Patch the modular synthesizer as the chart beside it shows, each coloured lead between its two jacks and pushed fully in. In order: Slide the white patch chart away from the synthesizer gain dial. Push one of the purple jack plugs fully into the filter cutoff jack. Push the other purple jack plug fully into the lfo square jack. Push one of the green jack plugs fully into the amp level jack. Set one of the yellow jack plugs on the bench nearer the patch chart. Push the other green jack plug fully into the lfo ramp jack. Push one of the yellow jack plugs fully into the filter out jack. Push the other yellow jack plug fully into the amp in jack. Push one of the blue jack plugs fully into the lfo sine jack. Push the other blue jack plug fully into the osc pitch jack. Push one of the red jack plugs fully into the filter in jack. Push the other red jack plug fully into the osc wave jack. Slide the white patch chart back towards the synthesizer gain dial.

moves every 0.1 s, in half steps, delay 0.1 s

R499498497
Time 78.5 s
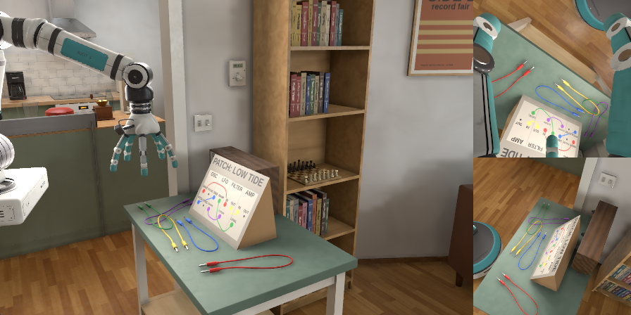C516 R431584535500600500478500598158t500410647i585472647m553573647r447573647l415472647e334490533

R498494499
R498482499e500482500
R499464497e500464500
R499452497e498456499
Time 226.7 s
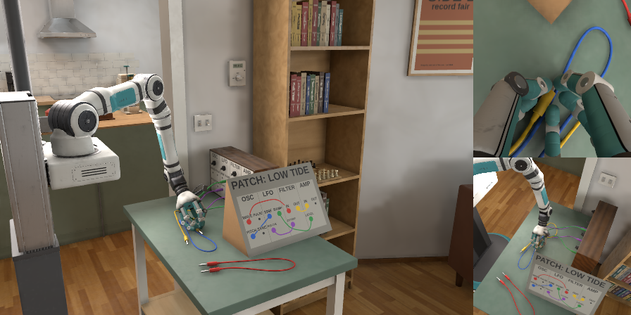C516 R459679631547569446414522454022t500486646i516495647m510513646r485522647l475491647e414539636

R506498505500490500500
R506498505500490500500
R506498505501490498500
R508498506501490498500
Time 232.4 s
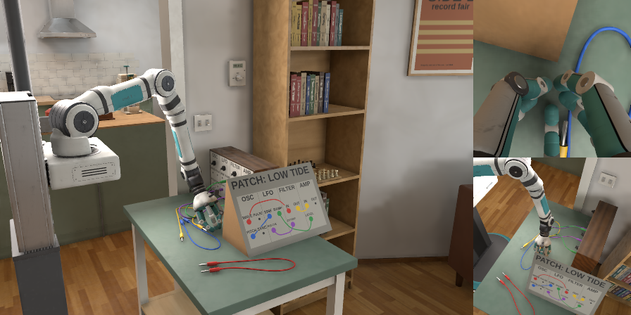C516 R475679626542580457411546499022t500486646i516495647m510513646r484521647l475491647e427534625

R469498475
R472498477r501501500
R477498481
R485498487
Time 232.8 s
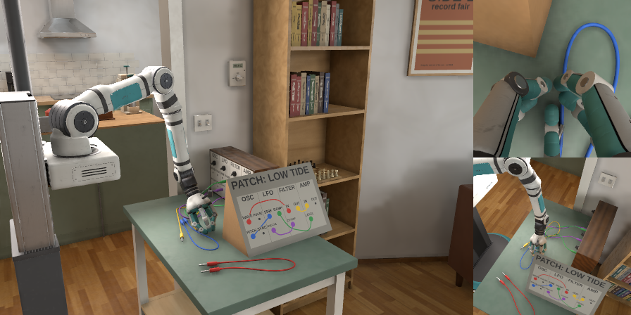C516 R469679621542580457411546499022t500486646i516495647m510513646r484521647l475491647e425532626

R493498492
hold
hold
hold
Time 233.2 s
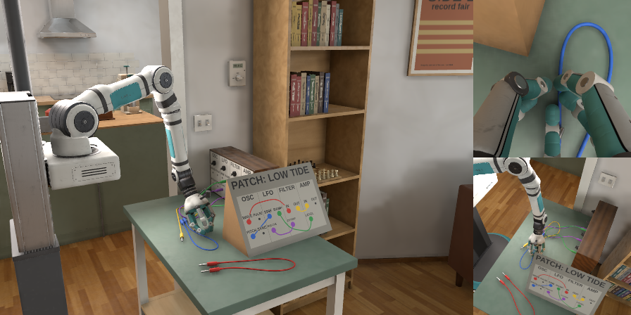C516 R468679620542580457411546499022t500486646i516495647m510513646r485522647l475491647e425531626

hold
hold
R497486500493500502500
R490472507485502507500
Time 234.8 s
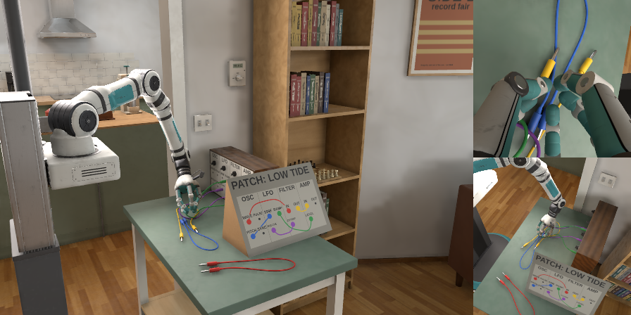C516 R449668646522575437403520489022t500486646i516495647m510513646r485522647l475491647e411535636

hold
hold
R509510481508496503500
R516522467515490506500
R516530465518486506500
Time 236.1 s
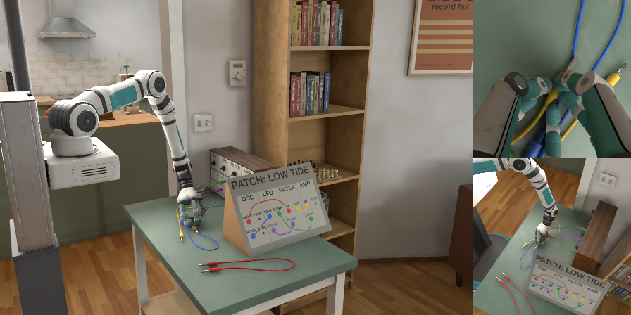C516 R454681639524583450403517481022t500486646i516495647m510513646r486522646l475491647e416536633

R507498500495494496500
R507500500495494496500
R508500499495492496500
R510498497494492495500
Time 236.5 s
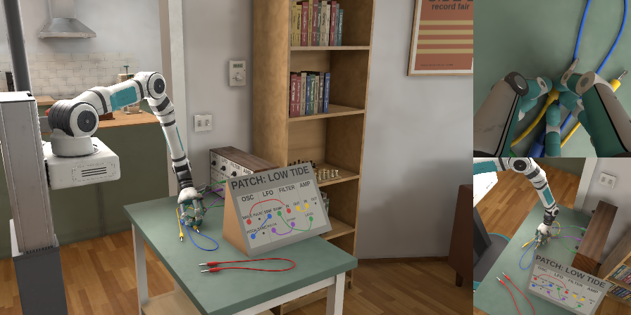C516 R455680640528581449405518476022t500486646i516495647m510513646r486522646l475491647e416537634

R511500498494492495500
R510500497496492495500
R511498495496494495500
R511498495494494495500
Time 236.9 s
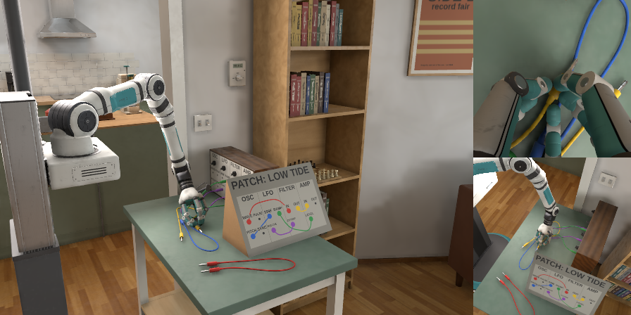C516 R457680640533578448407520470022t500486646i516495647m510513646r486522646l475491647e415539635

R509500494494492495500
R509500494494492495500
R510500493495494496500
R509500491495494496500
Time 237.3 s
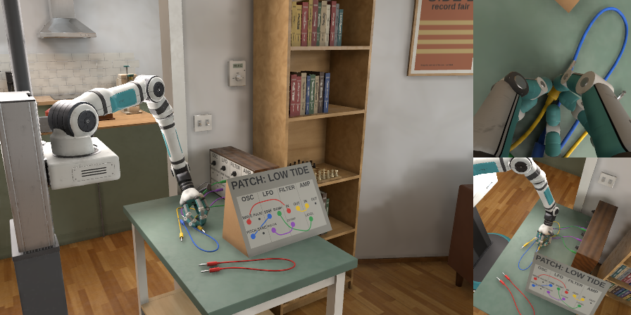C516 R460680639538575446409520464022t500486646i516495647m510513646r486522646l475491647e415541636

R508500493
R502500494498498496500
R498500493
hold
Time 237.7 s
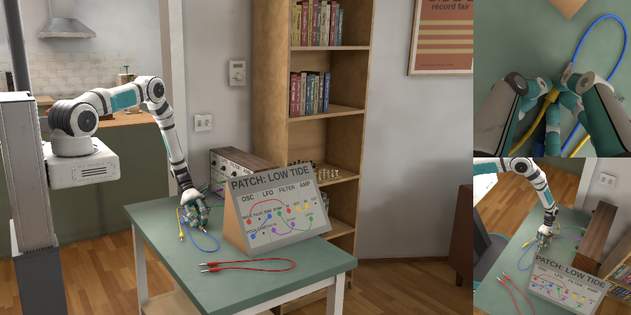C516 R461680639541573445410521462021t500486646i516495647m510513646r486521646l475491647e415541636

hold
hold
hold
R494484495498508499500
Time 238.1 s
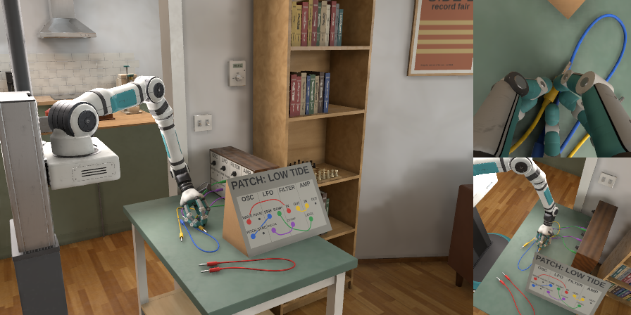C516 R461680639541573445410521462021t500486646i516495647m510513646r486520646l475491647e415541636

R485468497500516497500
R471458496500522497500
R455456494497528498500
R445460494497530498500
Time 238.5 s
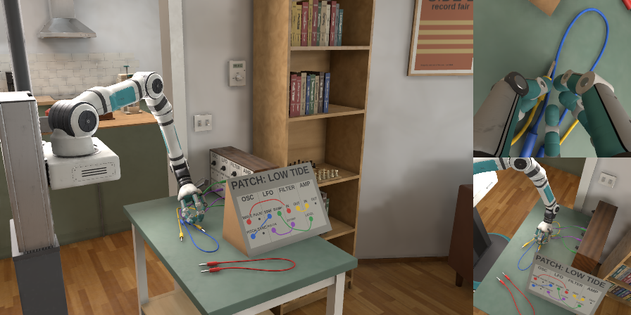C516 R456673638534572440406523473022t500486646i516495647m510513646r484521647l475491647e413537636

R440466494496530499500
R446470493496526502500
R456476493497522500500
R465482494497518500500
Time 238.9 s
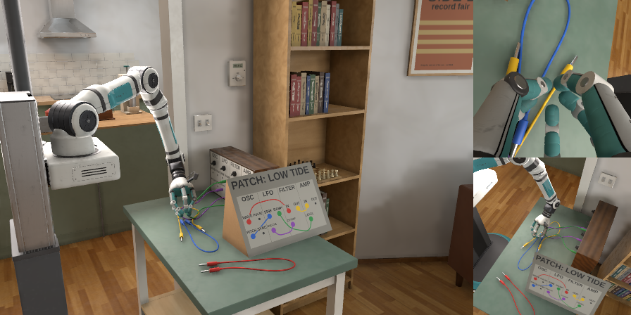C516 R444666637522571433403523492022t500486646i516495647m510513646r484522647l475491647e409532636

R474486496497514500500
R487492498
hold
R500498497
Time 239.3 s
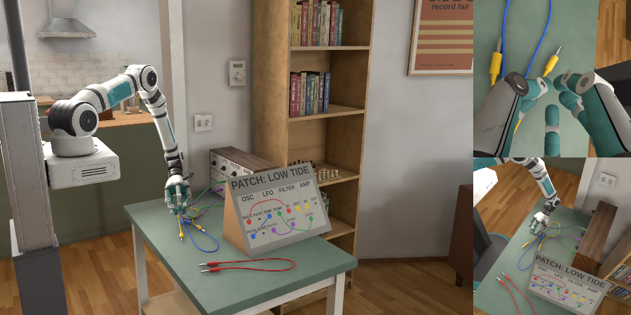C516 R439664636517570430403523500022t500486646i516495647m510513646r484522647l475491647e408531636

hold
R500498493
R504506478500502500500
R506516458499506502500
R508526441499508502500
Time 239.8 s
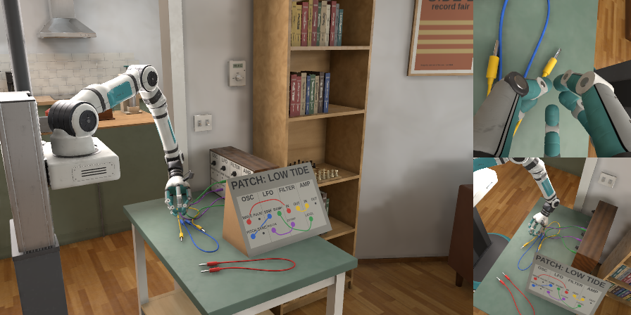C516 R439665633516569430403523501022t500486646i516495647m510513646r484521647l475491647e409531636

R510532435502508501500
R508534441502508501500
R506532455500508500500
R504528471
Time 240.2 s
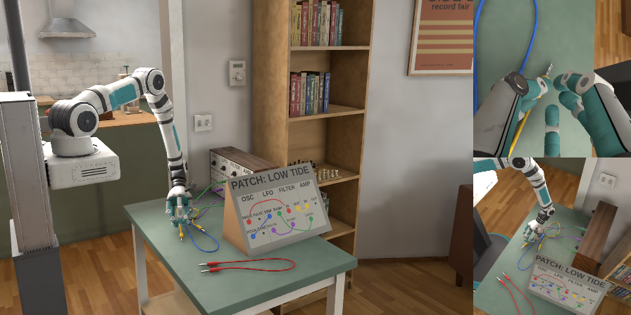C516 R441673621510570429403521507022t500486646i516495647m510513646r484522647l475491647e415534633

R501526481
R500522490
R499516494
R495508496500502500500
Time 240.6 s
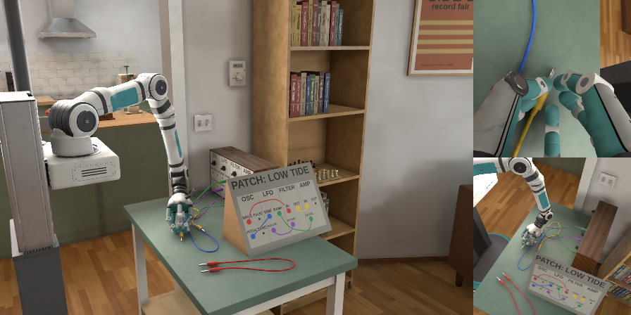C516 R442678618509569429403522508022t500486646i516495647m510513646r484522647l475491647e418538633

R488502496500504500500
R484500495500506500500
R484500495
R495502496500502500500
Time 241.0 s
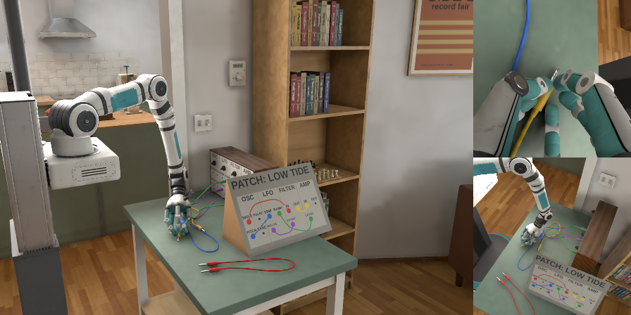C516 R439679617507569428403522511022t500486646i516495647m510513646r484522647l475491647e417539634

R504506498
R504506498
R501504498
Rl498501501
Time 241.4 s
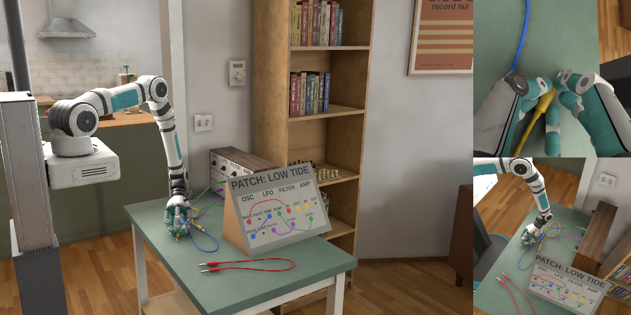C516 R439680617507569428403522512021t500486646i516495647m510513646r486521646l476492646e418541634

Rr496500501l496501501
Rr495501502l493501502
Rr493501503l491502503
R500502497500502500500t500498500r499499500l500501500
R500504497500508500500r502496500l504502500
R500506497500512500500r502496500l504502500
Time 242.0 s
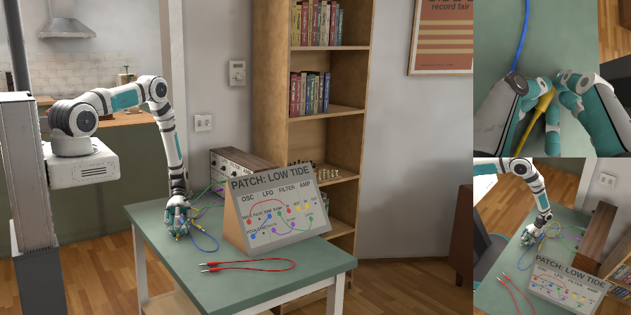C516 R439680617506569428403522513021t500485646i516495647m510513646r486521646l477491646e418541634

R498506496500516500500l503502501
R495504496500516500500r498501501l503502501
R495504496l503503500
R495504496500504500500t500501500i497501499m499499500r499498500l500502500
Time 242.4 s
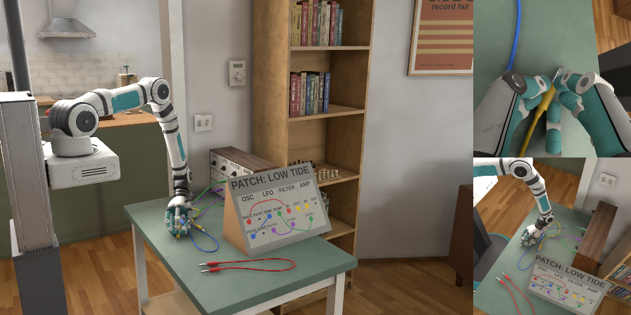C516 R439681617498569428405522523019t500484646i516495647m510513646r490517646l483492646e420543633

Rt500504498i493502496m496495497r501495498l503504497
Rt500507497i489504494m494491495r503491496l507506495
Rt500499501i502499501m501501501r499496502l501504501
Rr498496502l500504502
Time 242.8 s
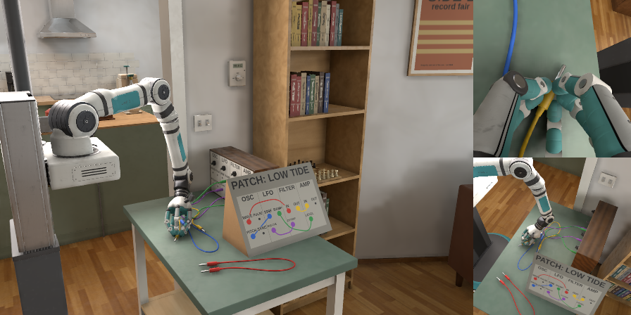C516 R438682617498570428405522524012t500487645i510497644m507510644r492516645l485492645e420543633

Rr497496502l500505502
Rt500498500r497495501l500506501
Ri501500500r496495500
R499502494r496494500l499507500
Rr495494499l499508499
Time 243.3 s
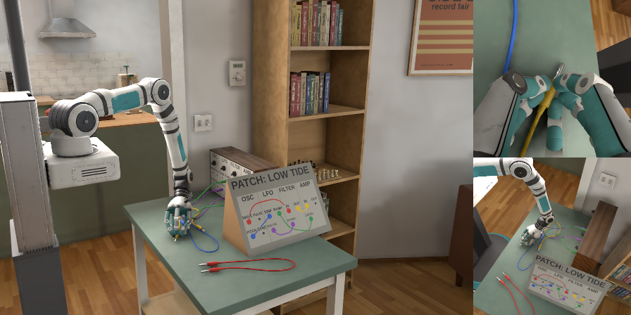C516 R438682618498569428405522524017t500484646i515495647m509513647r493516648l485492648e420543633

hold
Rr494493498l499509499
Rl499510499
R500498497500496500500r493492498
R500492497500492500500l498511498
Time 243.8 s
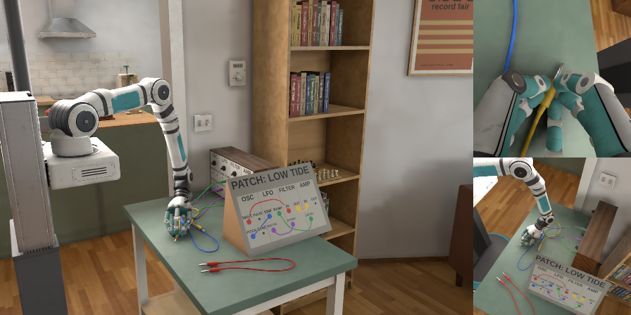C516 R438682617498569428405522524017t500484646i515495647m509513647r493516647l485492647e420543633

R499486502500488500500r493491498l499511498
R501480506500486500500r494490497
R501472508501480498500r496489497l504511496
R502466511501472498500r498488496
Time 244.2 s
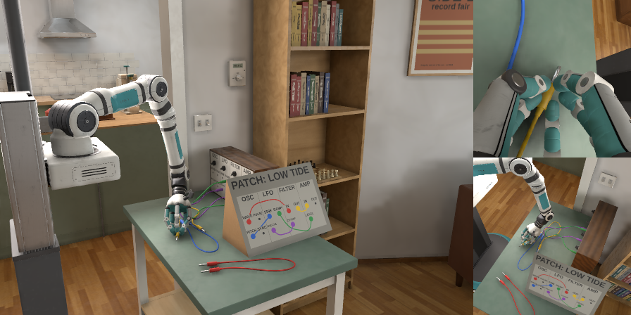C516 R439678618505569428403522514019t500484646i515495647m509513647r488517648l480494649e418540633

R503460517501468498500r499487496l506511495
R506460519498466499500r499487495l507511495
R508460523498464499500r500486495l508511495
R508462526501462498500r500486494l509512494
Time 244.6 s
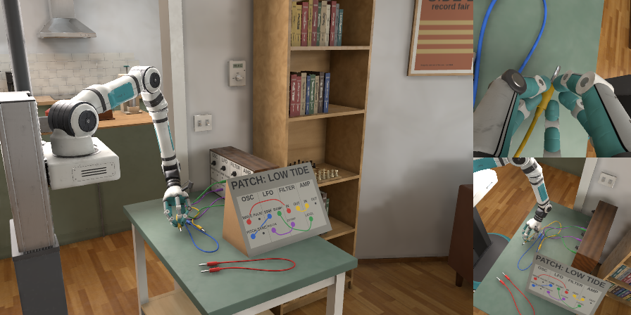C516 R441669623525569432404523487019t500484646i515495647m509513647r488516648l480494648e410530635

R510464527501462498500r500485494l510512494
R512466528501464498500r501485494
R512470531501464498500r501484494l510513493
R514472535501464498500r500484493l510513493
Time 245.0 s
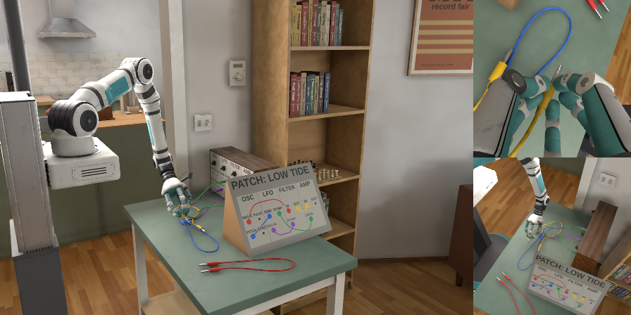C516 R443663630542569441410524464018t500484646i515495647m509513647r490516648l482493648e405524635

R517474537501464498500r500484493l510514493
R519476541501464498500r499484493l510514493
R521480543503464500500r499484493l510515492
R521482545503464500500r499483493l510515492
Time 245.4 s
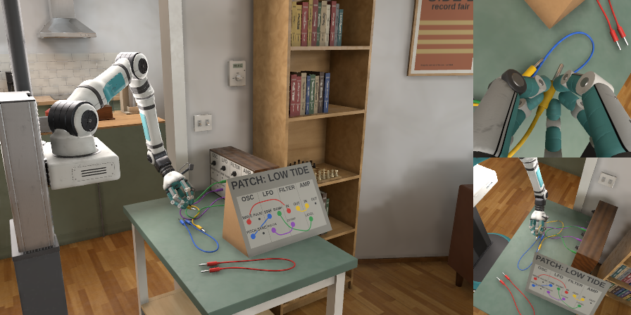C516 R448658639557569455423525441017t500484646i515495647m509513647r491515647l484493647e400519635

R523484547501462498500r498483493
R526486549501462498500r498482493l510515492
R529490548503464500500l510516492
R530492547503464500500
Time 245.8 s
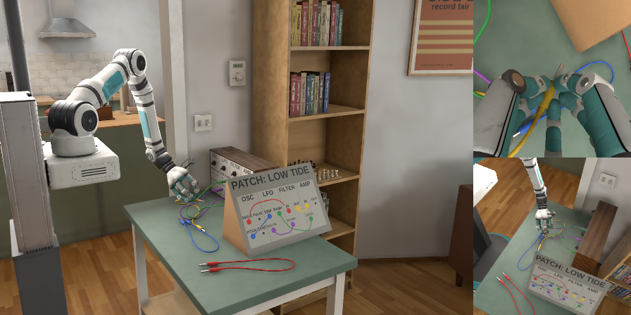C516 R454655651567569473443526422017t500484646i515495647m509513647r492515647l484493647e399516634

R531492545503464500500r497481492l511517492
R535494543501464498500l511517491
R537496542501462498500
R537496537500462500500r497480492
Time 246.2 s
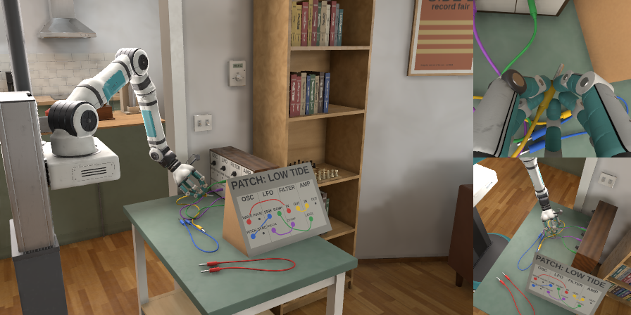C516 R462654663572569496469526409017t500484646i515495647m509513647r492515647l484493647e403516632

R540496534500464500500l511518491
R542498533500464500500r496479491l511518490
R545502530500462500500
R547502527500462500500l511519490
